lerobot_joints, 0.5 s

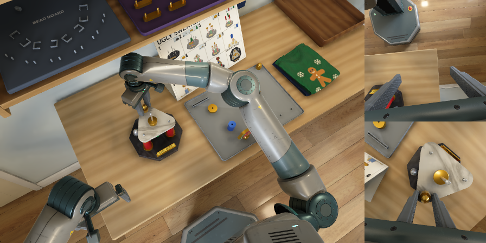R joints 110 4 -91 59 -73 100 -151, 687 21 158, 0 0 -100, -46 89 0, 36. L joints 152 54 -115 119 -48 98 -120, 405 298 241, 0 0 -100, 0 100 0, 128. Torso joints 485. Base. Camera 204 151 1054, 36 -22 -91, -55 -84 -1
{"right_j1.pos": 110.4, "right_j2.pos": 4.1, "right_j3.pos": -91.4, "right_j4.pos": 59.1, "right_j5.pos": -72.6, "right_j6.pos": 100.1, "right_j7.pos": -151.1, "right_grip.pos": 28, "left_j1.pos": 151.6, "left_j2.pos": 54.2, "left_j3.pos": -115.5, "left_j4.pos": 119.2, "left_j5.pos": -48.1, "left_j6.pos": 97.7, "left_j7.pos": -120.2, "left_grip.pos": 100, "t1.pos": 484.7, "forward.pos": 0.0, "left.pos": 0.0, "turn_left.pos": 0.0}

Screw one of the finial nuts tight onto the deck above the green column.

{"right_j1.pos": 111.3, "right_j2.pos": 4.0, "right_j3.pos": -93.5, "right_j4.pos": 59.0, "right_j5.pos": -70.9, "right_j6.pos": 99.1, "right_j7.pos": -122.1, "right_grip.pos": 1, "left_j1.pos": 151.6, "left_j2.pos": 54.3, "left_j3.pos": -115.5, "left_j4.pos": 119.2, "left_j5.pos": -48.1, "left_j6.pos": 97.7, "left_j7.pos": -120.2, "left_grip.pos": 100, "t1.pos": 484.7, "forward.pos": -0.1, "left.pos": -0.2, "turn_left.pos": 0.0}
